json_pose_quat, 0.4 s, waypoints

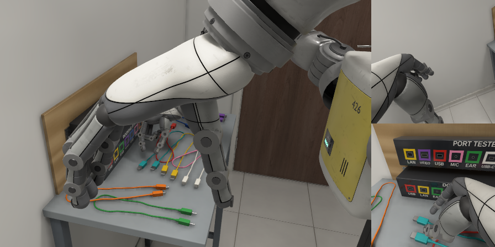R 589 -209 52, 14 55 -82, 97 -24 0, 13, tips 15 30 134, 17 71 136, 7 47 80, -11 44 71. L 463 402 397, 0 0 -100, -100 0 0, 104, tips 9 10 133, 25 -112 135, 6 -113 135, -11 -113 131. Base. Camera 423 642 585, 6 -89 -46, -100 -9 4
{"right": {"position": [0.589, -0.209, 0.052], "rotation": [0.183, -0.752, -0.587, -0.238], "gripper": 0.013, "thumb": [0.015, 0.030, 0.134], "index": [0.017, 0.071, 0.136], "middle": [0.007, 0.047, 0.080], "ring": [-0.011, 0.044, 0.071]}, "left": {"position": [0.463, 0.402, 0.397], "rotation": [0.000, 0.707, -0.707, -0.001], "gripper": 0.104, "thumb": [0.009, 0.010, 0.133], "index": [0.025, -0.112, 0.135], "middle": [0.006, -0.113, 0.135], "ring": [-0.011, -0.113, 0.131]}, "base": [0.000, 0.000, 0.000]}

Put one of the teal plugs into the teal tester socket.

{"right": {"position": [0.606, -0.193, 0.015], "rotation": [0.175, -0.773, -0.560, -0.242], "middle": [0.007, 0.048, 0.080]}, "left": {"position": [0.463, 0.403, 0.396]}}
